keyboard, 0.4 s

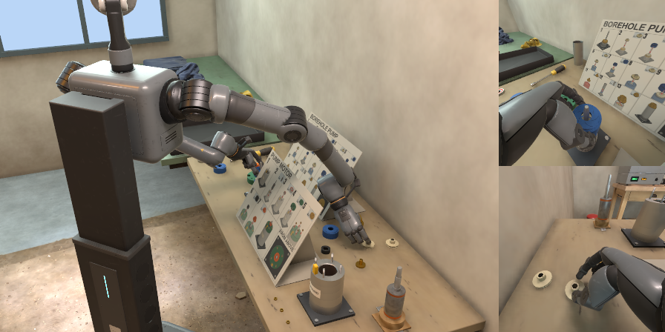R 381 1043 1385, 54 83 9, 1 10 -99, 11, tips 17 27 123, 25 66 125, 6 44 75, -13 40 67. L 21 948 1704, 54 83 -16, -15 -10 -98, 34, tips 18 -11 124, 26 -79 125, 6 -44 63, -14 -42 56. Base. Camera 1857, -1 48 88, 100 2 0

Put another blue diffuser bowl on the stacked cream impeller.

R> d5 f9 w1 z2 L> f25 x15 thumb -1 0 -1
